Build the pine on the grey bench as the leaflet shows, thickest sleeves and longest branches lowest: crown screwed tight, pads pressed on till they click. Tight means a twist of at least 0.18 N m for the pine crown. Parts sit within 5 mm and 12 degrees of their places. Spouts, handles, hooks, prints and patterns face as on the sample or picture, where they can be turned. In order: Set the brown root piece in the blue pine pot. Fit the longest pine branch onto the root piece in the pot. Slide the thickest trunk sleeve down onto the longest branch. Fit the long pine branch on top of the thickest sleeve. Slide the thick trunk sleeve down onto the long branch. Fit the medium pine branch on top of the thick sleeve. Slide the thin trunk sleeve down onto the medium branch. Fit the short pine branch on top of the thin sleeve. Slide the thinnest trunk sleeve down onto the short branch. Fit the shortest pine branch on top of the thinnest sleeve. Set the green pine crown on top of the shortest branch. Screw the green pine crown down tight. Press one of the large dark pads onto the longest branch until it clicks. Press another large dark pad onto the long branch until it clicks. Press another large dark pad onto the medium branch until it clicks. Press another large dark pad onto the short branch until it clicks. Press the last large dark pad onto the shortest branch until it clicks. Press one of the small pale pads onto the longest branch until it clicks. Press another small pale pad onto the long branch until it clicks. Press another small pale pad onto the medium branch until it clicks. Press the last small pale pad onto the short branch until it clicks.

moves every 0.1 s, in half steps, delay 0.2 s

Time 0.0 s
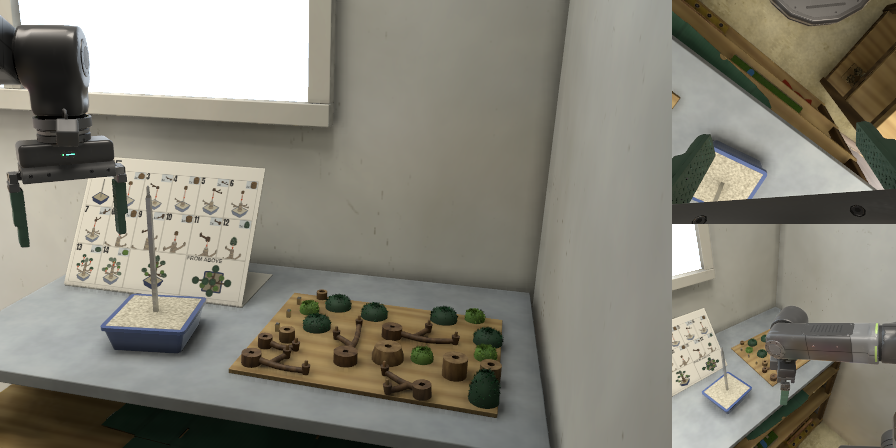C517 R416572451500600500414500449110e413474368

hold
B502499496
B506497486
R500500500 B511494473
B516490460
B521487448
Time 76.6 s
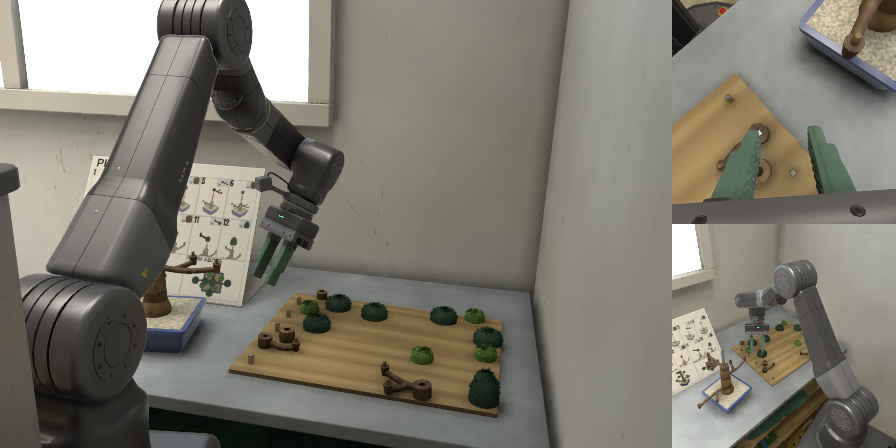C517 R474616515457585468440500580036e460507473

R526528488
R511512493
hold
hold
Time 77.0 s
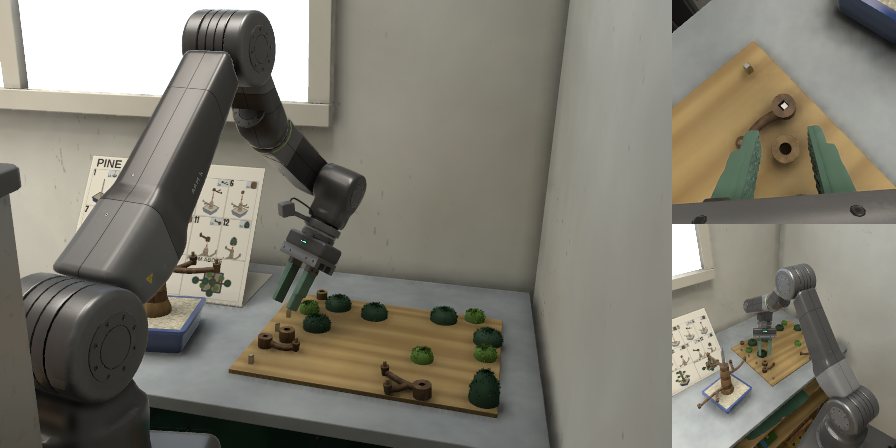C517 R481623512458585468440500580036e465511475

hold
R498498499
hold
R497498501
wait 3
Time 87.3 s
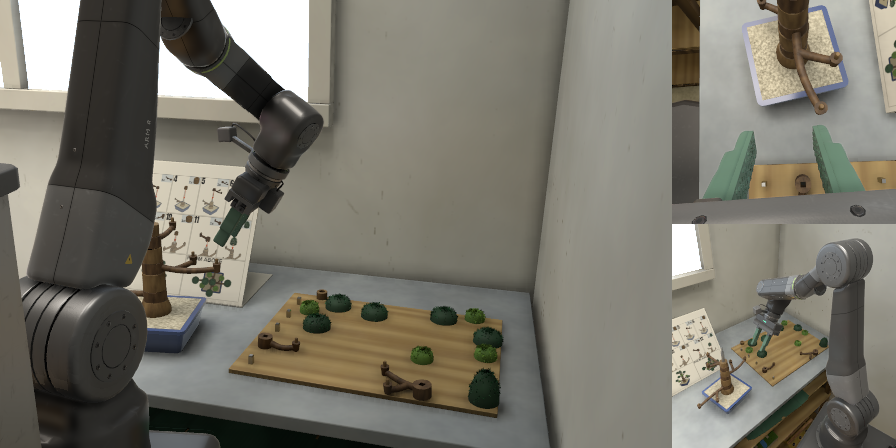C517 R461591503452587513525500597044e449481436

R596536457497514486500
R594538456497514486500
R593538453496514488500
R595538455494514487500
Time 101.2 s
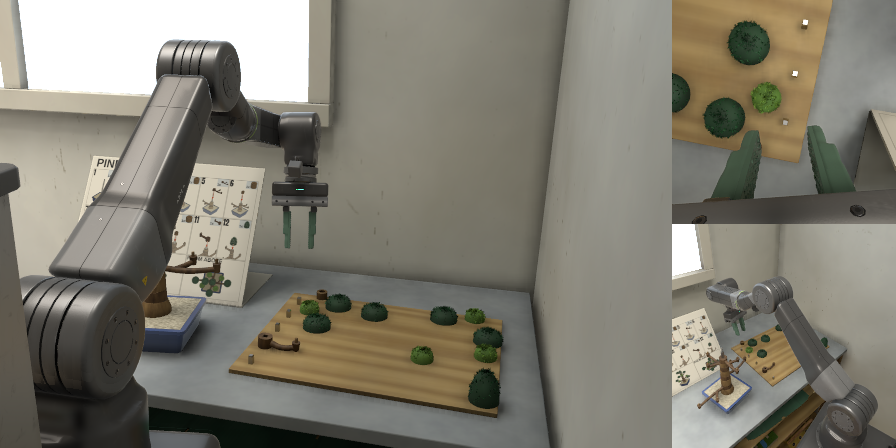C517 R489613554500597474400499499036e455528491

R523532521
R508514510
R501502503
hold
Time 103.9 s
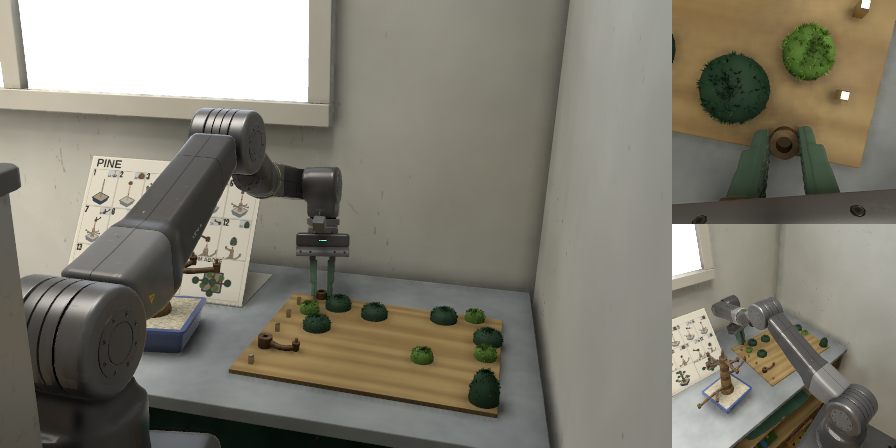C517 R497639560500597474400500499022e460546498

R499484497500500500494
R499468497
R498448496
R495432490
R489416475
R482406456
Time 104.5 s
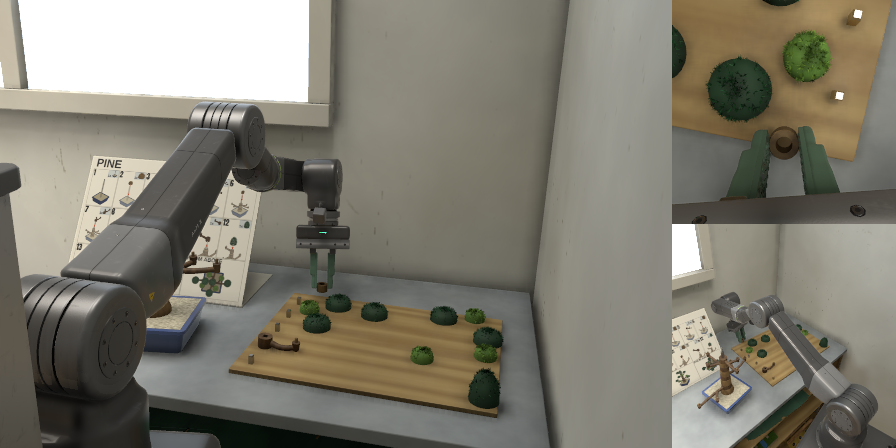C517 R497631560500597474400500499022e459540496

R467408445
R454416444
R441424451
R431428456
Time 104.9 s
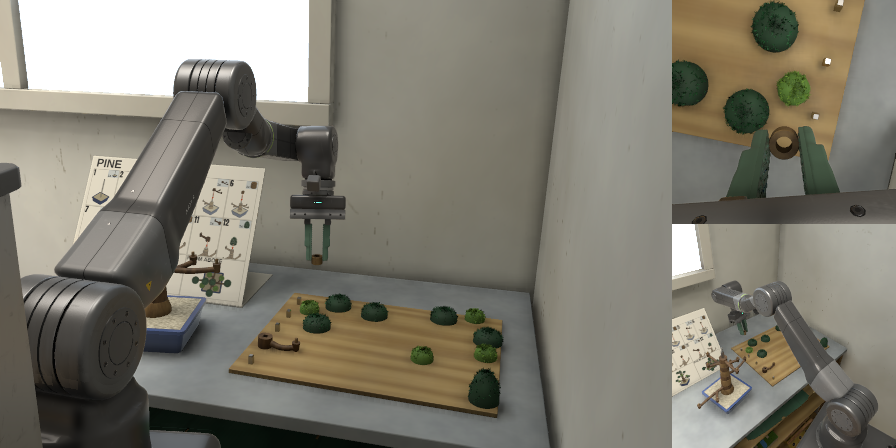C517 R492612551500597475400500499022e454520486

R420430461
R418434462
R415438463
R414440465
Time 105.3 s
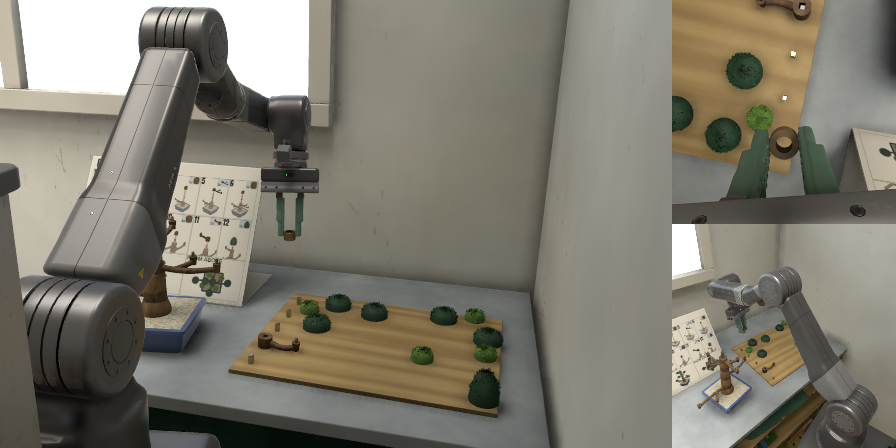C517 R476597542500597474400500499022e445505475

R411440465
R411442465
R412444464
R412444464
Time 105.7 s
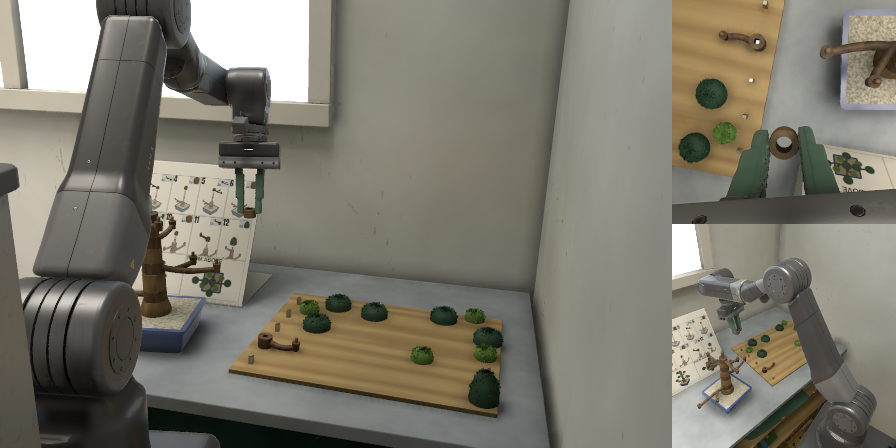C517 R458584535500597474400500499022e436495464

R412444464
R411446465
R416448466
R422452467
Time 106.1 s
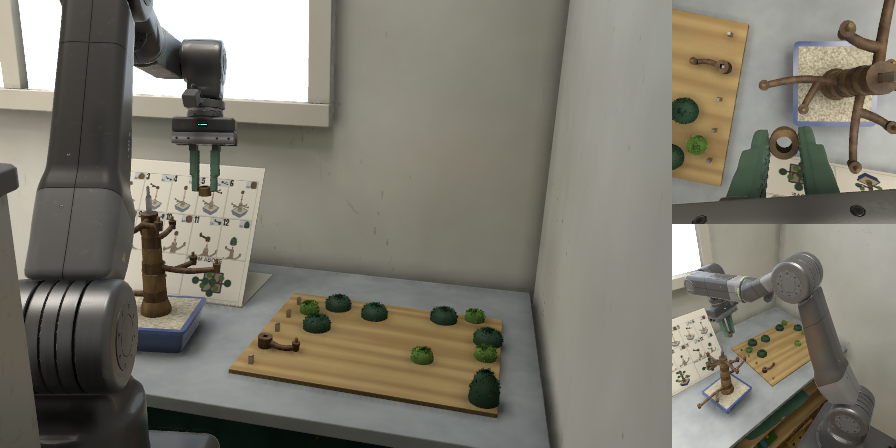C517 R439572528500597474400500499022e428488453

R441464474
R463478485
R484488492
hold
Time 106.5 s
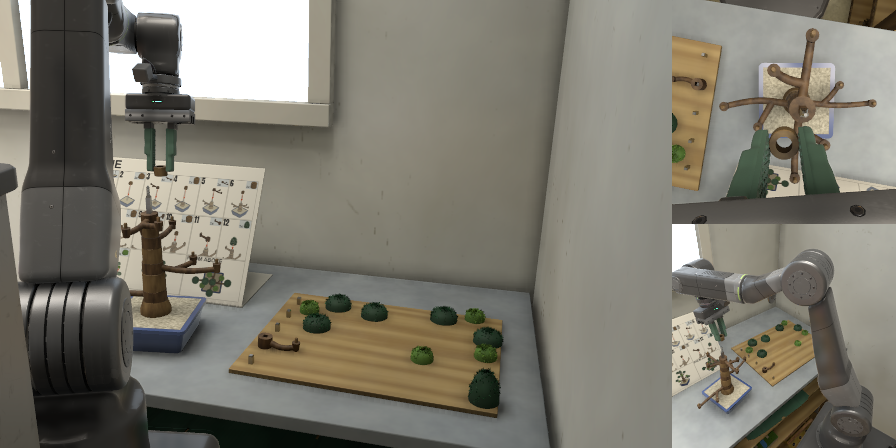C517 R424564522500597474400500499022e424485447

hold
hold
hold
hold
R504500498
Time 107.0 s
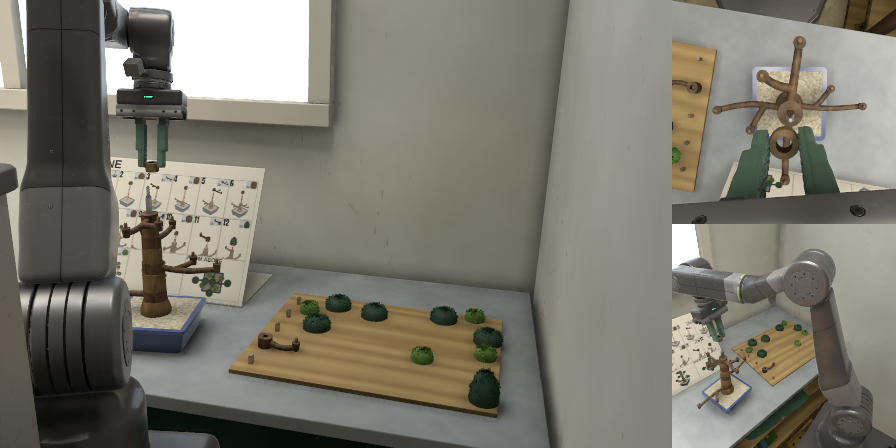C517 R422563522500597474400500499022e424485447

hold
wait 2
R494508487
R490518478
R491526480
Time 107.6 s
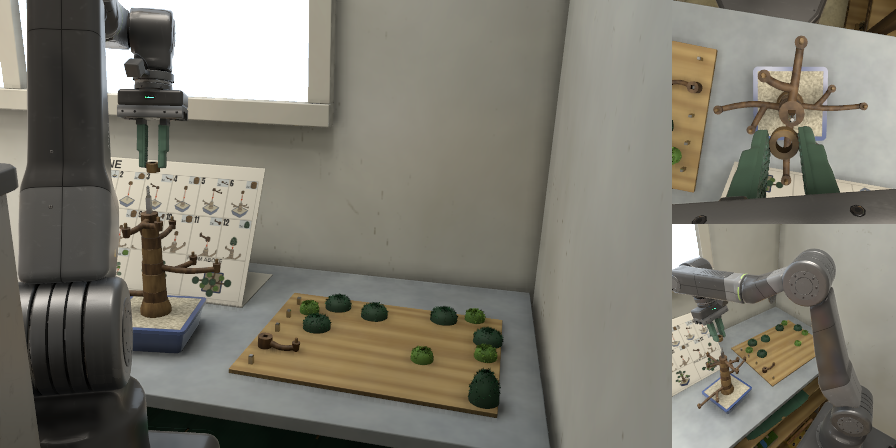C517 R423563521500597474400500499022e424484446

R495530490
R499532495
R499532497
R501536498
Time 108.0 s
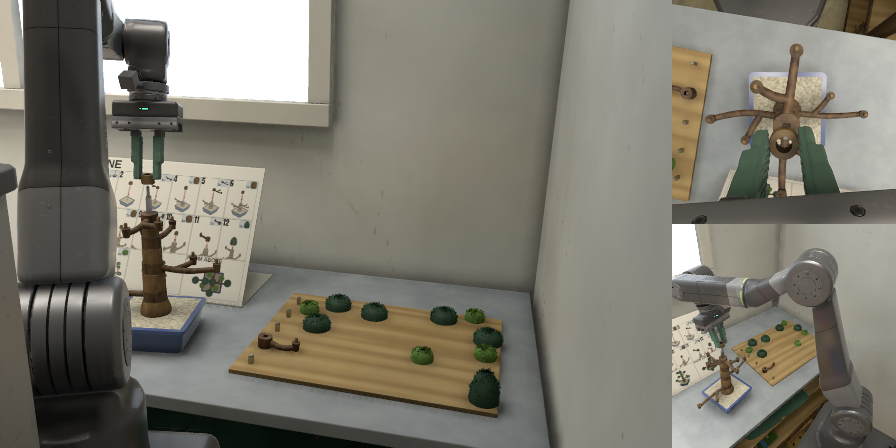C517 R421569519500597474400500499022e423484446

R501540498
R502538497
R500532496
R499518497
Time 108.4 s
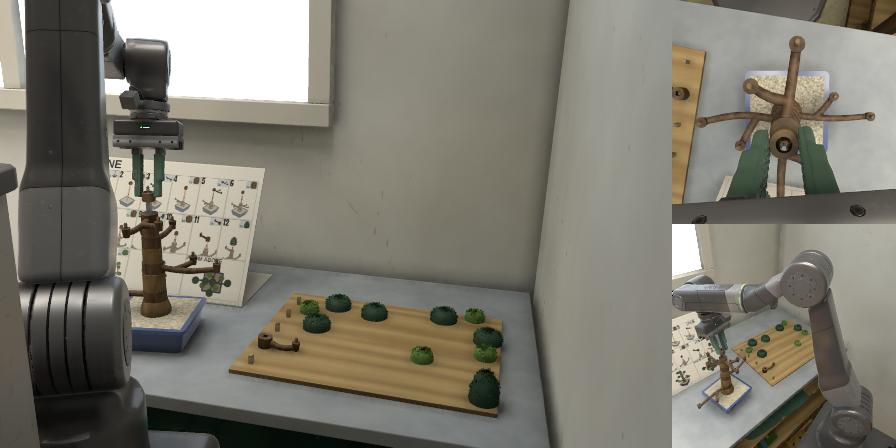C517 R421578518500596474400500499022e423486448

hold
R501498498
hold
R501498498500500500510
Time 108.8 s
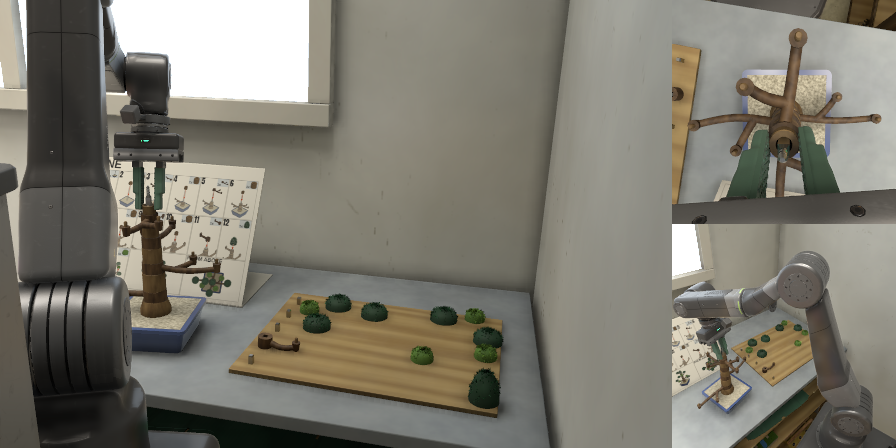C517 R421581518500597474400500499022e423486449

R501500498
hold
hold
hold
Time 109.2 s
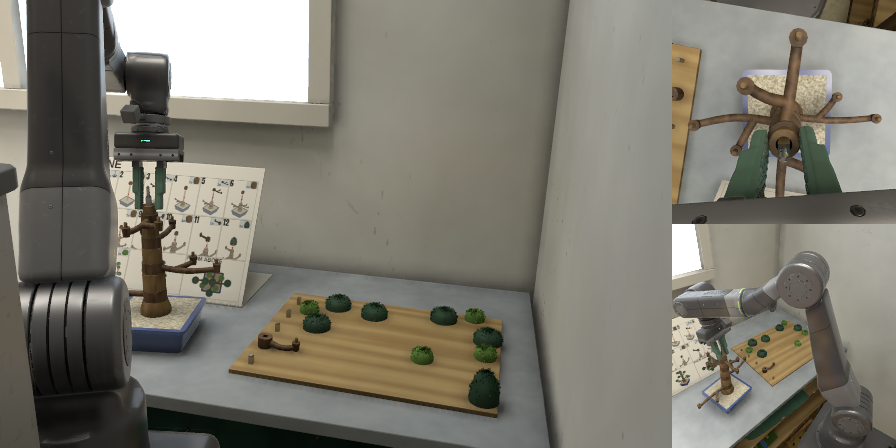C517 R421581518500597474400500499032e423486449

hold
R500484500
R501466505500500500508
R505442510500498500500
R513426513500496500500
R529430510500492500500
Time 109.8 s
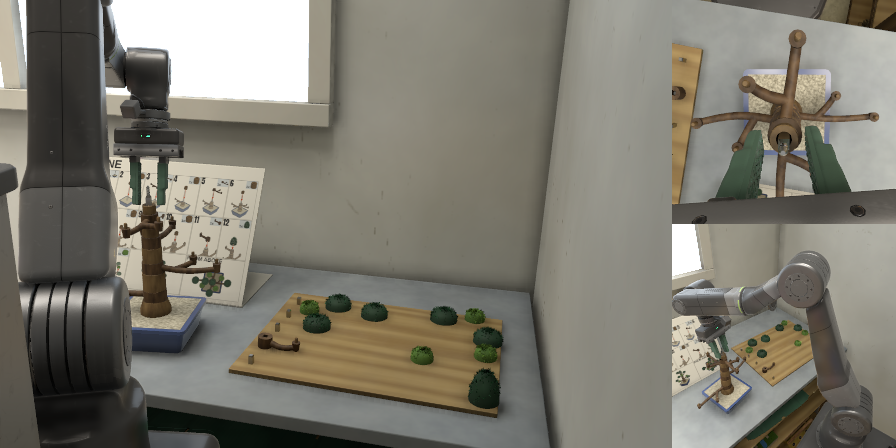C517 R421577519500596474400500499032e423485448

R548448506500486500500
R570476500503478499500
R586502493503472499500
R590528486502466501500
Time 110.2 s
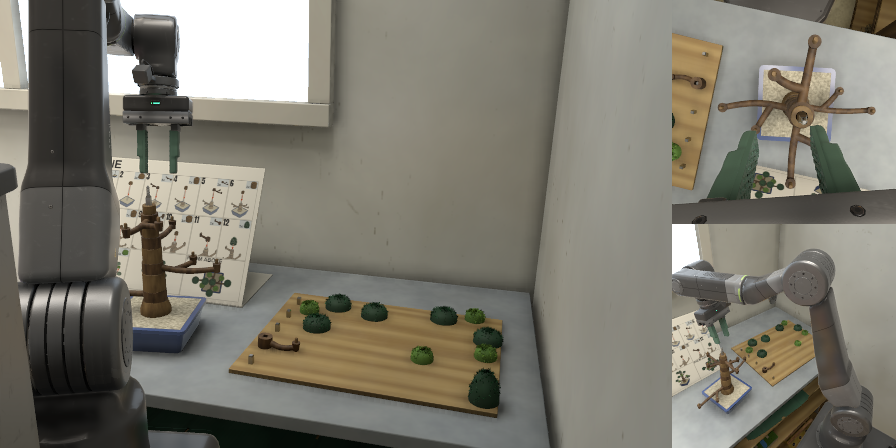C517 R429564522502597474400500490040e426484446

R587550483502464501500
R576570478503466499500
R564582475503466499500
R550588474503464499500
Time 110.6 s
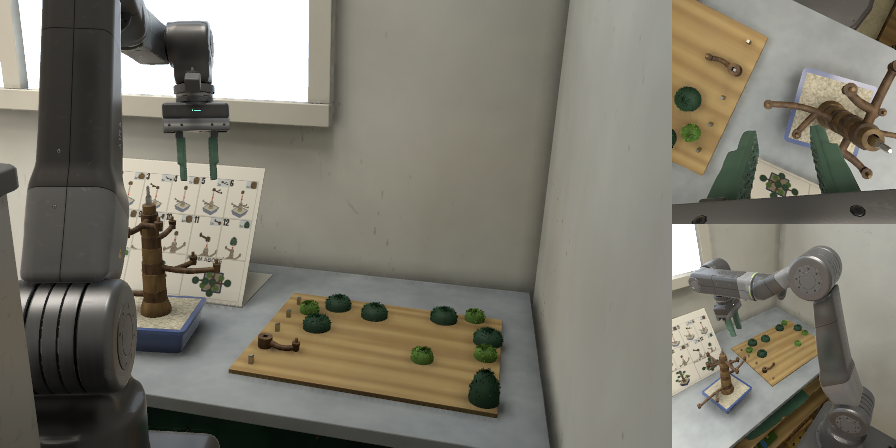C517 R448572519508597477406499466040e432484446

R544592473503464499500
R542594474503466499500
R541596475502466501500
R542594474502466501500
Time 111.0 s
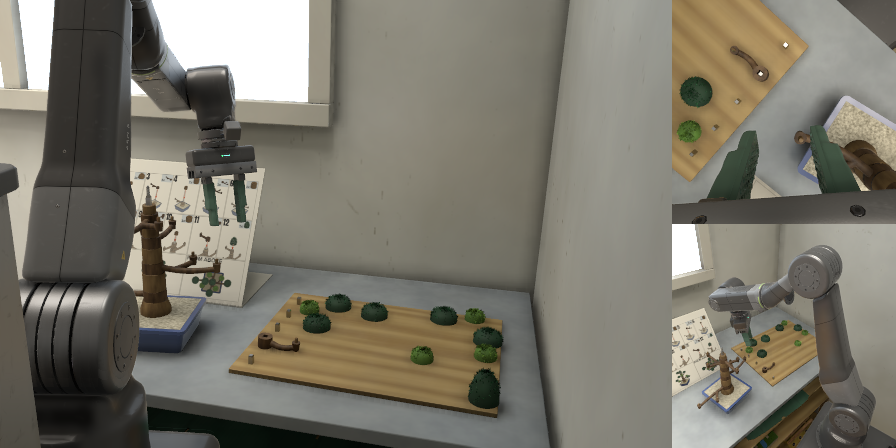C517 R459591514513597481418500443040e434485449

R542592474502466501500
R542588476502470501500
R538580479502476501500
R529558483503486499500
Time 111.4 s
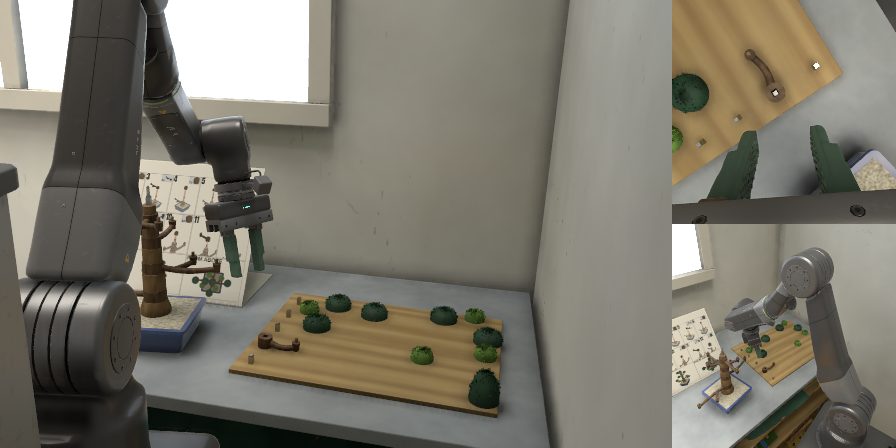C517 R468612509516598486435499424040e438490457

R519536488503494499500
R509516493
R504504498500500500500
hold
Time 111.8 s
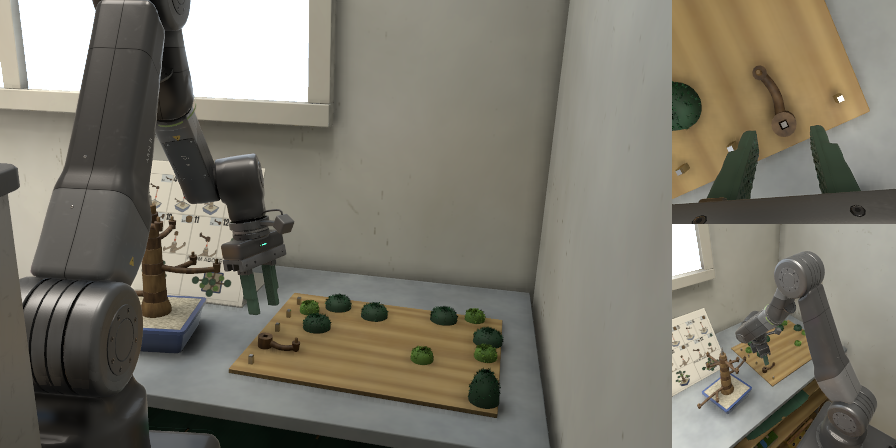C517 R473623506517598488442500418040e441493461

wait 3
R498498499
R496498500
hold
hold
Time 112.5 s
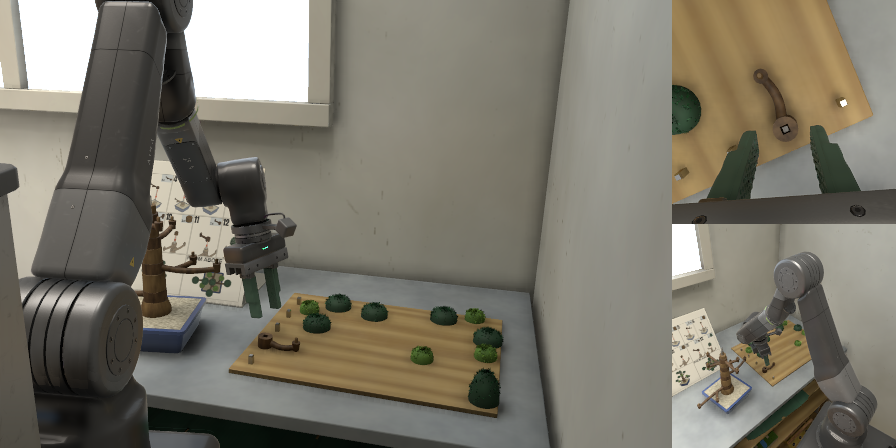C517 R473624506517598488442500418040e441493461

hold
R501512498
R501530498
R501550498500502500500
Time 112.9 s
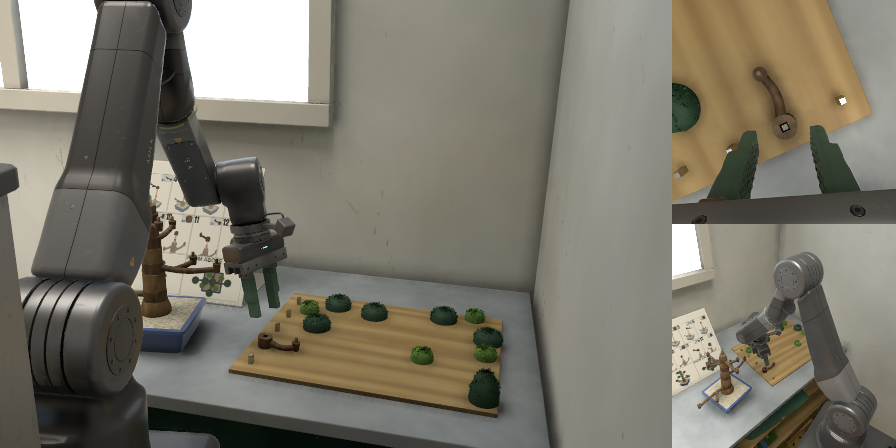C517 R473624506517598488442500418040e441494462

R501562498
R499556497
R499538497
R499516497
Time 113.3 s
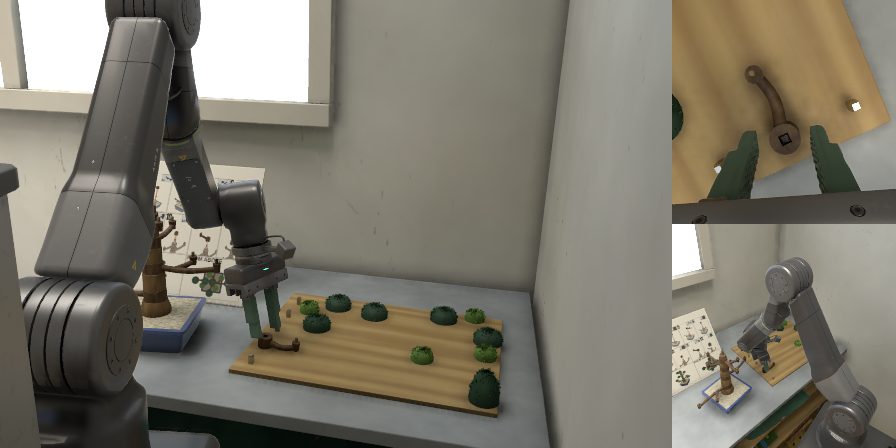C517 R473636506517598488441500419040e442500470

hold
hold
R498498499500500500481
hold
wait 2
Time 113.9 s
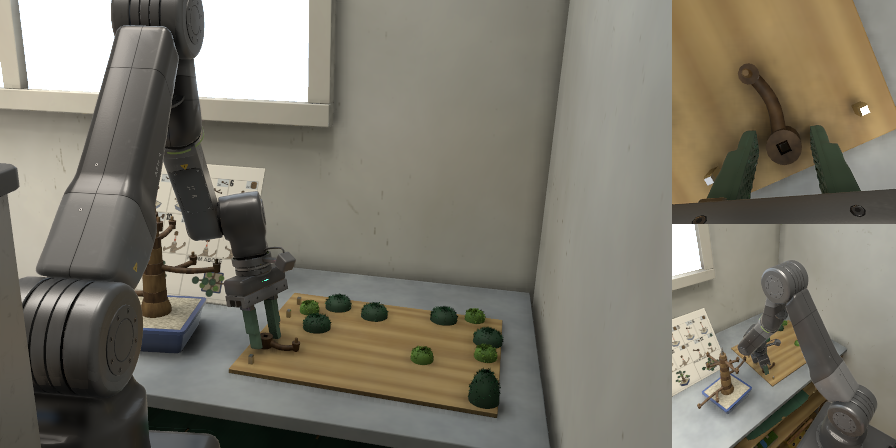C517 R473638506517598488441500419040e443501472

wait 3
R501500498500500500494
hold
hold
R501486498
R500470500
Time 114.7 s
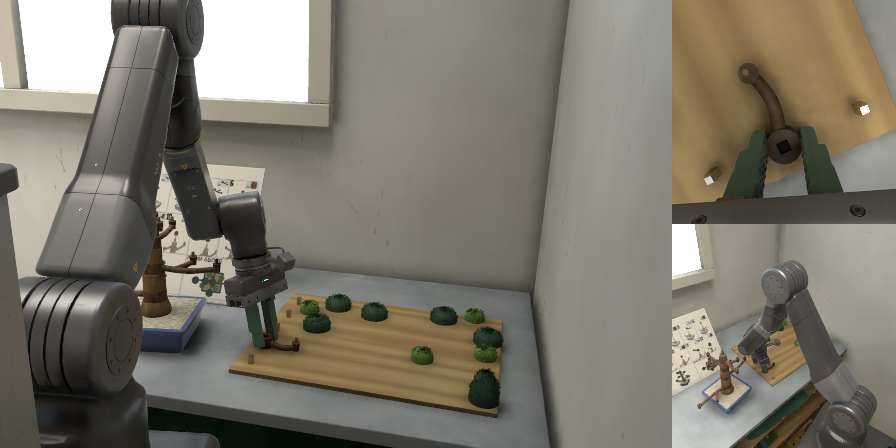C517 R473639506517598488441500419025e443502472

R498448499500504500500
R497436498500508500500
R492438498500520500500
R489446498500530500500
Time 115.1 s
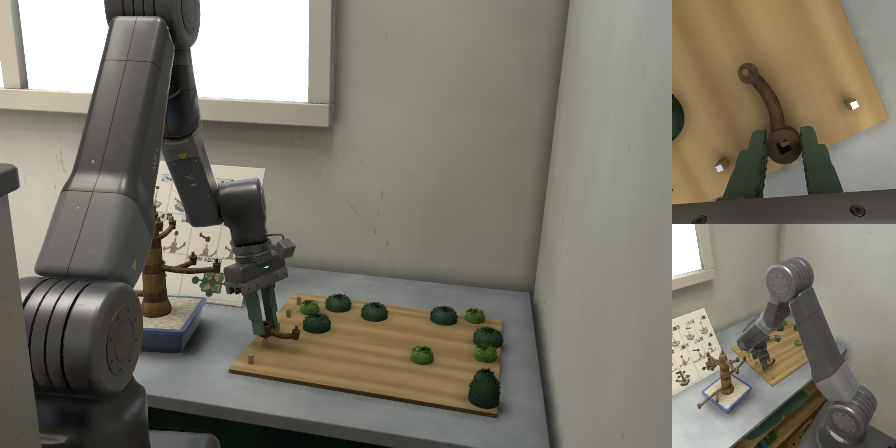C517 R473629506516598487439500421025e442496465

R489456498498536499500
R489462498498538499500
R487466499500540500500
R487466499500540500500
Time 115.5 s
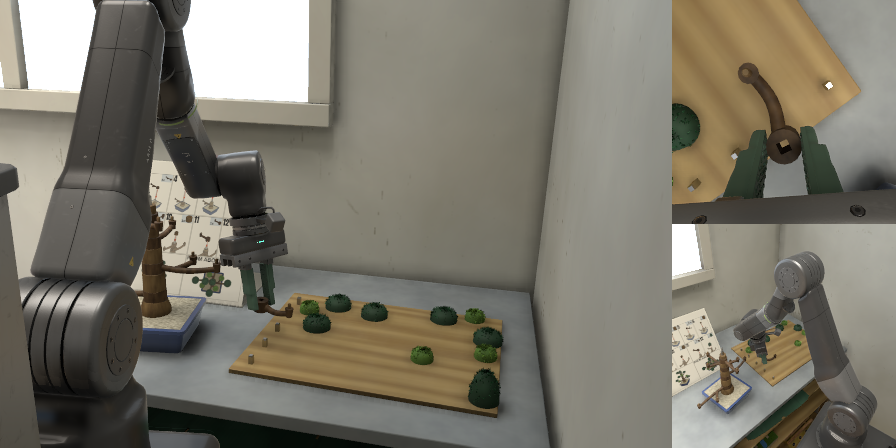C517 R471619506513598483421500438025e441492460

R485466498498538499500
R484468500498538499500
R484468500500540500500
R482468499500540500500
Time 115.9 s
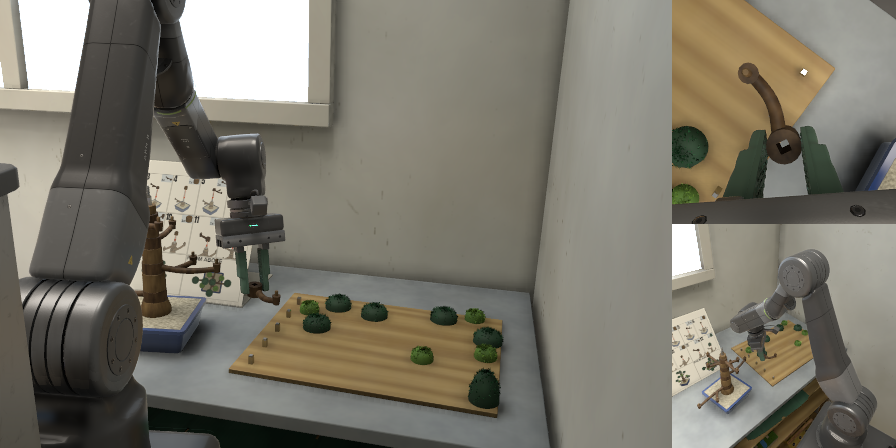C517 R468612506508598480407500464025e440490457

R482468499500538500500
R481470500500538500500
R481470500500538500500
R479470499497538501500
